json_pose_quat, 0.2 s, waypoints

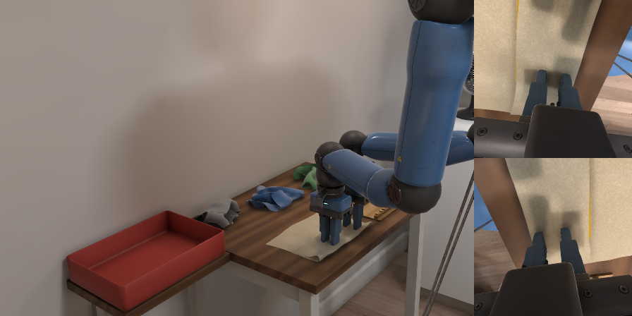R 417 -48 26, 0 0 -100, 100 5 0, 21. L 412 60 25, 1 0 -100, -100 -5 -1, 18. Base. Camera -336 1121 702, 67 -66 -33, -71 -70 -5
{"right": {"position": [0.417, -0.048, 0.026], "rotation": [0.000, 0.689, 0.725, 0.000], "gripper": 0.021}, "left": {"position": [0.412, 0.060, 0.025], "rotation": [0.001, -0.723, 0.691, -0.003], "gripper": 0.018}, "base": [0.000, 0.000, 0.000]}

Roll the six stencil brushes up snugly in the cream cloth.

{"right": {"position": [0.423, -0.048, 0.026]}, "left": {"position": [0.418, 0.061, 0.024]}}
